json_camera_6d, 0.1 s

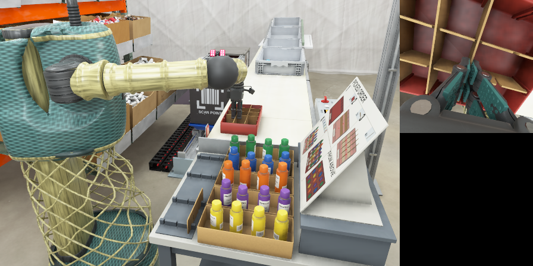R 186 -90 1591, 3 91 41, -26 40 -88, 2. Base. Camera 631, -2 -91 -41
{"arm": {"position": [0.186, -0.090, 1.591], "rotation": [0.965, 0.083, -0.250, -0.262, 0.404, -0.876], "gripper": 0.002}, "base": [0.000, 0.000, 0.000]}

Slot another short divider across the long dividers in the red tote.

{"arm": {"position": [0.186, -0.090, 1.591], "rotation": [0.965, 0.084, -0.250, -0.262, 0.404, -0.876], "gripper": 0.022}, "base": [0.000, 0.000, 0.000]}
